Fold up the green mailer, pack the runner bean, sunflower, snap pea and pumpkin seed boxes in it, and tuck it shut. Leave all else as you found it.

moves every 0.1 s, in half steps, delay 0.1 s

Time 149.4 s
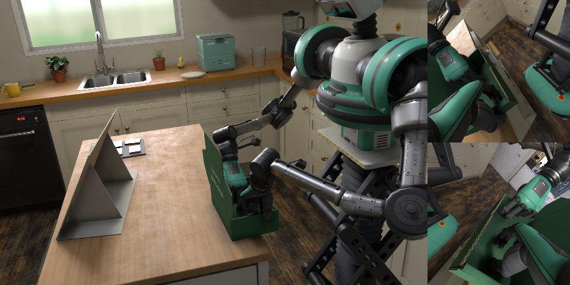C524 R507666500493600500526502404027t515526624i524569625m507567625r490540566l478539559e552623587 L524661466505597477523476406026t516467623i523426626m506426625r490459563l479460557e589617403

hold
Ri501517502
Ri501516503
hold
Ri501515503
hold
Lt500500501i498504500m498505501
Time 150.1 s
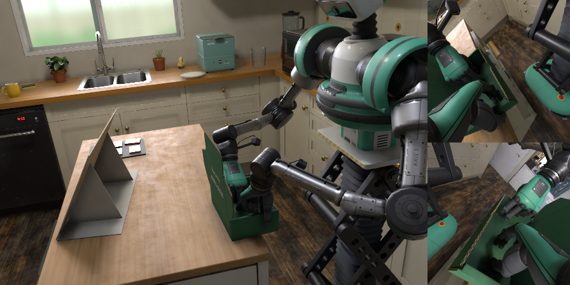C524 R507666500493600500526502404026t515526624i524568626m507567625r490540566l478539559e552623587 L524661466505597477523476406025t516466623i523426626m506426625r490459563l479460557e589617403

Ri501516501 Lt502483497i498506501m497507502
hold
Lt502484496i500506500m499507500
Ri501515501 Lt502486496i500507500m500508499
Li500508499
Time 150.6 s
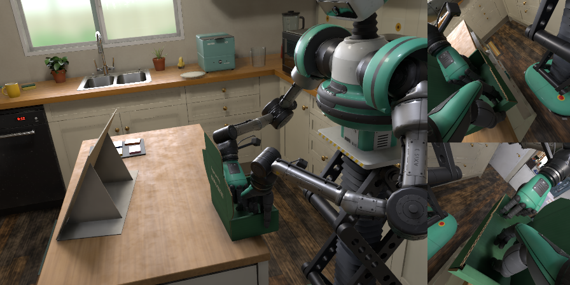C524 R508666500493600500526502403026t515526624i524568625m507567625r490540566l478539559e552623587 L525661466505597477522477405022t515464625i522426627m504426628r490459563l479460557e589617403

Lm500509498
hold
hold
hold
Ri501514503 L497506492t500493497i501512497m503508496r500500503l500501502
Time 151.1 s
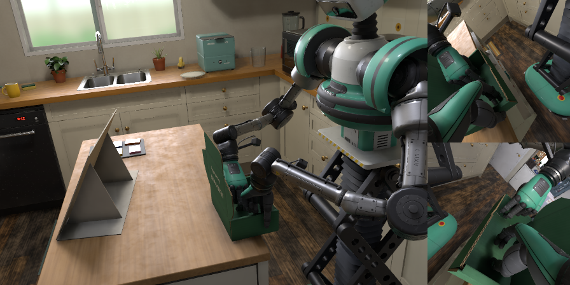C524 R508666500493600500526502403026t515526624i524568625m507567625r490540566l478539559e552623587 L525661466505597477522477405022t515464625i522427627m504427628r490459563l479460557e589617403

L498506487t502480492i500518495m502515494r500500501l500501500
Lt503468485i499524493m501521492r500499498l500500498
Ri501513502 Lt504465482i498525492m500522491r500500497l501499497
L498504493i498522493m500519493r500500497
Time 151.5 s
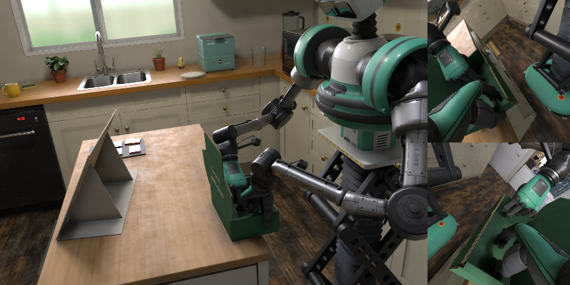C524 R507666500493600500526502403027t515526624i524570626m507567625r490540566l478539559e552623587 L524661465505597477522476406012t516462624i523435625m505435625r490458562l478460556e589617402

Ri501511501 Lt504466482i498516495m500512495r500499498l501499498
Lt504466482i498512496m500507498r500499498l500500498
Ri501510502 Lr500499498l500500498
Ll500500498
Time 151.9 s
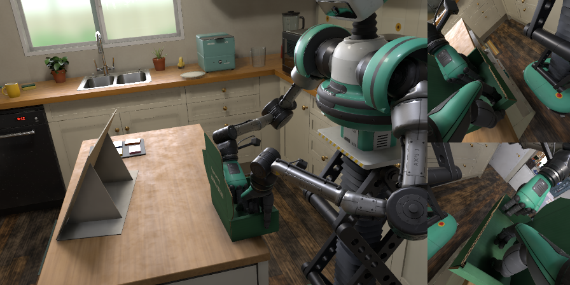C524 R507666500493600500526502403027t515526624i524569625m507567625r490540566l478539559e552623587 L525661464505597475522475406004t516459623i523439624m506440623r490456559l479460554e589617402

Ri500510502 Lr500500498l500499498
hold
Ri501510502
Lt499493498i498506500m498508500r500501499l500499499
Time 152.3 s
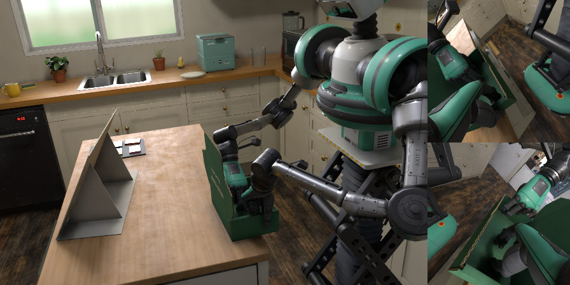C524 R508666499493600500526502403026t515526624i524568626m507567625r490540566l478539559e552623587 L525661464505597476522476406004t516458623i523439625m506439623r490455557l478459552e589617402

Lt502481491i498513495m498513493
hold
Lm500511493
Ri501509501 Lt503479491
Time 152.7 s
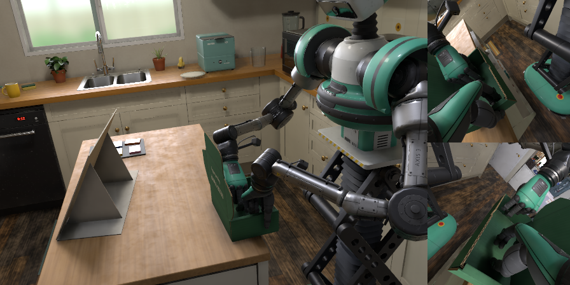C524 R508666500493600500526502403027t515526624i524569626m507567625r490540566l478539559e552623587 L525661465505597477522476406004t515460623i522440624m503441623r490456557l478458551e590617402

Lt503480491m501510495
hold
Ri500508502
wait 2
Ri501507502 L496500496510500501500t501490496i499506498m500505498
L497498494519500504500t500500501i500501500m500501500
L497498494523498505500t500501500i500501500m501500500
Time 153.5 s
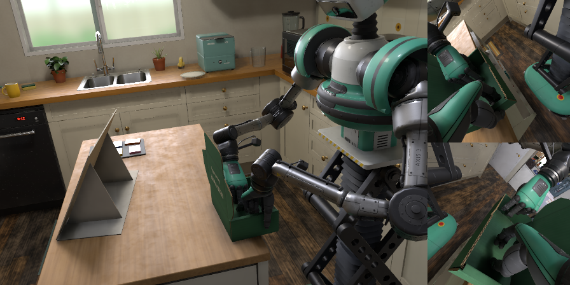C524 R508666499493600500526502403026t515526624i524568626m507567625r490540566l478539559e552623587 L525661465505598481522481404005t515461623i522440624m503441623r490456557l478458551e592616401

L496500496521498506500t500499500i500501500m500500499
L497506497513500504500m500501499
L499512499506500500500
L497518500m500501500
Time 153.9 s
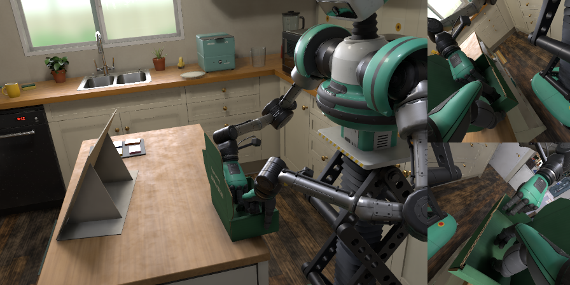C524 R508666499493600500526502403026t515526624i524568626m507567625r490540566l478539559e552623586 L525661465501600493523493403008t515463624i522440625m503440622r490456556l478458551e596616400

Ri500507501 L497522497
Ri500506501 L498524496t500495498
L498526496t500494498i500501500m500502500r500500502
L500526494t500493498i500503500m500503500
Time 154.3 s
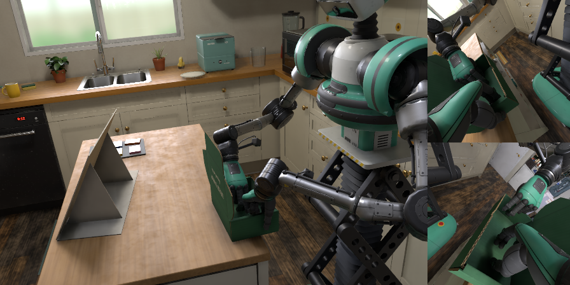C524 R508666500493600500526502403027t515526624i523569625m507567625r490540566l478539559e552623586 L524662465500600493523493403008t515465625i522441624m503441622r490456555l478458551e596616400

Ri501505502 Lt500492498m500504500
L500524494t500491497r500500503
Lt500490497
Ri501505502 Lt500489496i500501499m501501499
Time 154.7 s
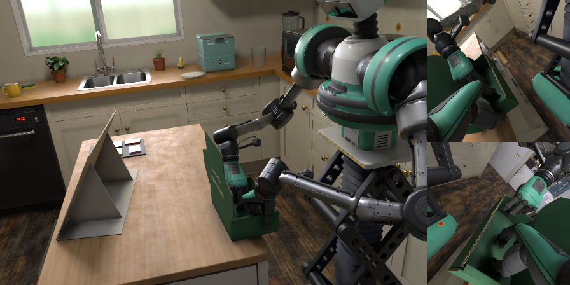C524 R508666499493600500526502403026t515526624i523568625m507567625r490540566l478539559e552623586 L524662465499600493523493403006t515464624i522443625m503444623r490456555l478458551e596616400

Ri501505502 Lr500500504
R494502497500500500500 L494502497500500500500t500488496i500502499m501502499
Ri501505502 Lt500487496
Ri501504501 Lr499500504
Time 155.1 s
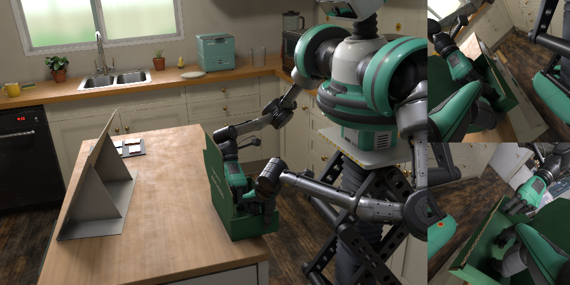C524 R507666499493600499526500403027t515526624i524570627m507567625r490540566l478539559e552623586 L523662465498600492522493403005t515463624i522442624m504443623r490456556l478458551e596616400

Ri500502500 Lt499487496i500503499m500504498
Ri500501500 Li500504499
R500500500500500500500i500501499 L500500500500500500500m500505498
Ri500500499 Lt500487495i499505498r500501502
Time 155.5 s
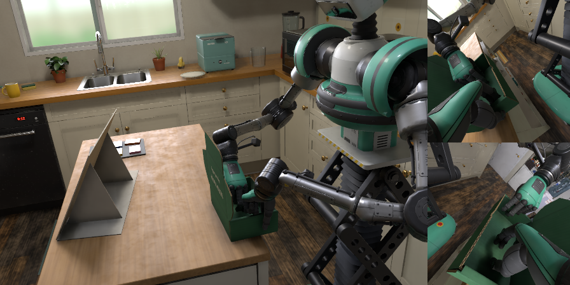C524 R507666499493600499526501403027t515526624i524570627m507567625r490540566l478539559e552623586 L524661465497600492523493403005t515462624i523442625m504442623r489456558l478458551e596616399

Lt500486495m500506497
Ri500497499 Li499506498
Lm500507497
Rt500498500i499500500m500502501 Lt499486494m500507496r501501501
